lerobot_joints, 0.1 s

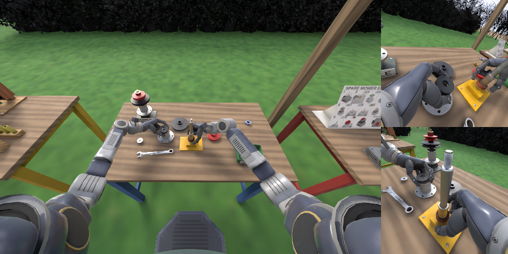R joints 29 37 -59 75 60 -56 6, 537 -4 866, -22 48 -85, 91 42 0, 41, tips 14 8 124, 15 85 126, 7 43 74, -10 40 66, -22 39 59. L joints 40 43 -52 48 98 -64 -23, 585 154 867, -21 -79 -57, -96 27 -2, 41, tips 11 -18 124, 25 -70 125, 5 -79 125, -10 -43 56, -22 -42 51. Torso joints 617. Base. Head 0 50. Camera 111 1 1473, 64 0 -77, 0 -100 0
{"right_j1.pos": 29.1, "right_j2.pos": 37.2, "right_j3.pos": -59.3, "right_j4.pos": 74.9, "right_j5.pos": 59.9, "right_j6.pos": -56.0, "right_j7.pos": 5.7, "right_grip.pos": 43, "right_thumb_x.pos": 14.5, "right_thumb_y.pos": 8.0, "right_thumb_z.pos": 123.8, "right_index_x.pos": 15.1, "right_index_y.pos": 85.2, "right_index_z.pos": 125.6, "right_middle_x.pos": 6.5, "right_middle_y.pos": 43.2, "right_middle_z.pos": 74.4, "right_ring_x.pos": -9.6, "right_ring_y.pos": 39.9, "right_ring_z.pos": 65.8, "right_little_x.pos": -21.7, "right_little_y.pos": 39.2, "right_little_z.pos": 59.3, "left_j1.pos": 40.1, "left_j2.pos": 42.8, "left_j3.pos": -51.6, "left_j4.pos": 48.3, "left_j5.pos": 98.2, "left_j6.pos": -64.1, "left_j7.pos": -22.5, "left_grip.pos": 43, "left_thumb_x.pos": 10.6, "left_thumb_y.pos": -18.2, "left_thumb_z.pos": 124.0, "left_index_x.pos": 24.7, "left_index_y.pos": -69.8, "left_index_z.pos": 124.5, "left_middle_x.pos": 5.1, "left_middle_y.pos": -78.6, "left_middle_z.pos": 125.2, "left_ring_x.pos": -9.7, "left_ring_y.pos": -42.5, "left_ring_z.pos": 56.0, "left_little_x.pos": -22.0, "left_little_y.pos": -41.7, "left_little_z.pos": 50.9, "t1.pos": 616.5, "forward.pos": 0.0, "left.pos": 0.0, "turn_left.pos": 0.0, "pan.pos": 0.1, "tilt.pos": 50.1}

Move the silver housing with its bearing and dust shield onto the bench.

{"right_j1.pos": 29.1, "right_j2.pos": 37.1, "right_j3.pos": -59.3, "right_j4.pos": 74.9, "right_j5.pos": 59.9, "right_j6.pos": -56.0, "right_j7.pos": 5.7, "right_grip.pos": 42, "right_thumb_x.pos": 15.5, "right_thumb_y.pos": 10.0, "right_thumb_z.pos": 124.8, "right_index_x.pos": 15.2, "right_index_y.pos": 85.2, "right_index_z.pos": 125.7, "right_middle_x.pos": 6.5, "right_middle_y.pos": 43.2, "right_middle_z.pos": 74.5, "right_ring_x.pos": -9.7, "right_ring_y.pos": 40.3, "right_ring_z.pos": 65.6, "right_little_x.pos": -21.5, "right_little_y.pos": 39.1, "right_little_z.pos": 59.3, "left_j1.pos": 40.1, "left_j2.pos": 42.9, "left_j3.pos": -51.6, "left_j4.pos": 48.3, "left_j5.pos": 98.2, "left_j6.pos": -64.2, "left_j7.pos": -22.3, "left_grip.pos": 27, "left_thumb_x.pos": 19.6, "left_thumb_y.pos": -58.2, "left_thumb_z.pos": 111.0, "left_index_x.pos": 22.1, "left_index_y.pos": -55.7, "left_index_z.pos": 120.6, "left_middle_x.pos": 5.1, "left_middle_y.pos": -57.6, "left_middle_z.pos": 119.2, "left_ring_x.pos": -9.8, "left_ring_y.pos": -41.9, "left_ring_z.pos": 56.2, "left_little_x.pos": -21.6, "left_little_y.pos": -41.7, "left_little_z.pos": 50.9, "t1.pos": 616.6, "forward.pos": -0.2, "left.pos": 0.1, "turn_left.pos": 0.0, "pan.pos": 0.1, "tilt.pos": 50.0}
